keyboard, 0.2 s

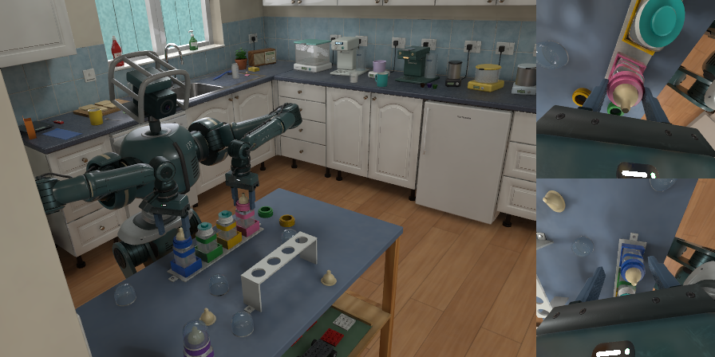R -322 692 1134, 1 100 2, -95 1 32, 76. L -129 751 1399, 0 100 0, -87 0 49, 58. Base. Camera 867, -2 42 91, 100 6 0

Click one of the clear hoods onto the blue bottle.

R> a20 f15 s34 i1 L> x5
